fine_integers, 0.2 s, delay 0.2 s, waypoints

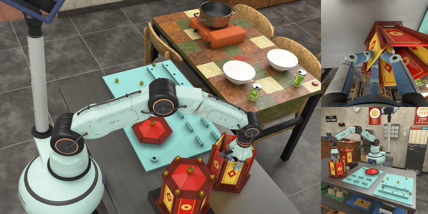R 589 -266 984, 3 3 -100, 52 85 4, 0, tips 0 -10 146, 6 5 146, -5 4 147. Base. Camera -200 -917 2186, 38 62 -69, 89 -45 8
58872,-26565,98395,8525,30043,623,36,0,-992,14621,601,460,14607,-545,447,14652,0,0,0

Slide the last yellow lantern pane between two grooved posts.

58860,-26563,98319,8528,30046,386,1642,0,-1866,14610,1329,835,14599,-1348,850,14611,-5,50,0
